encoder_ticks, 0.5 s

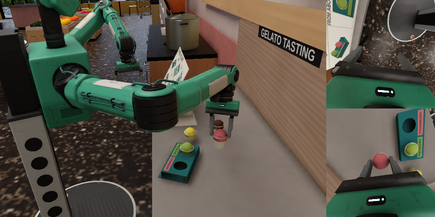R joints 114 71 -116 103 -88 99 -14, 508 -497 132, -17 -18 -97, -69 72 -2, 51. L joints 122 32 -112 134 107 -69 -6, 372 97 155, 0 0 -100, -99 17 0, 110. Torso joints 546. Base. Camera 2 -1131 631, 37 82 -44, 90 -43 -4
3341,2856,732,3215,1048,3173,1884,51,3437,2411,768,3574,3266,1264,1980,110,546,0,0,2048

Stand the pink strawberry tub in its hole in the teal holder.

3346,3021,758,3372,1088,3230,2224,48,3437,2411,768,3574,3265,1264,1980,110,546,0,0,2048
